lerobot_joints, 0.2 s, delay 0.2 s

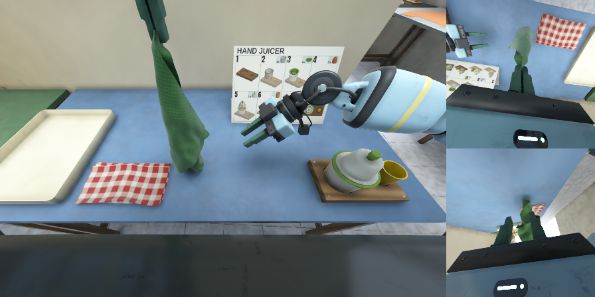R joints 115 46 -92 107 -62 53 -45, 477 -71 155, -8 69 -72, -99 -10 1, 35. L joints 150 22 -85 82 119 -110 -118, 473 101 414, 0 0 -100, 7 100 0, 2. Torso joints 399. Base. Head 0 54. Camera 190 0 494, 59 0 -81, 0 -100 0
{"right_j1.pos": 114.9, "right_j2.pos": 45.7, "right_j3.pos": -91.6, "right_j4.pos": 106.8, "right_j5.pos": -62.2, "right_j6.pos": 52.8, "right_j7.pos": -45.3, "right_grip.pos": 31, "left_j1.pos": 149.6, "left_j2.pos": 22.2, "left_j3.pos": -85.0, "left_j4.pos": 81.9, "left_j5.pos": 118.6, "left_j6.pos": -109.9, "left_j7.pos": -118.1, "left_grip.pos": 2, "t1.pos": 399.3, "forward.pos": 0.0, "left.pos": 0.0, "turn_left.pos": 0.0, "pan.pos": 0.1, "tilt.pos": 54.0}

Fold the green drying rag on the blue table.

{"right_j1.pos": 111.9, "right_j2.pos": 33.1, "right_j3.pos": -85.4, "right_j4.pos": 94.5, "right_j5.pos": -55.0, "right_j6.pos": 56.6, "right_j7.pos": -53.8, "right_grip.pos": 31, "left_j1.pos": 149.6, "left_j2.pos": 22.2, "left_j3.pos": -85.0, "left_j4.pos": 81.9, "left_j5.pos": 118.7, "left_j6.pos": -109.9, "left_j7.pos": -118.1, "left_grip.pos": 0, "t1.pos": 399.3, "forward.pos": 0.0, "left.pos": -0.1, "turn_left.pos": 0.0, "pan.pos": -0.1, "tilt.pos": 53.9}
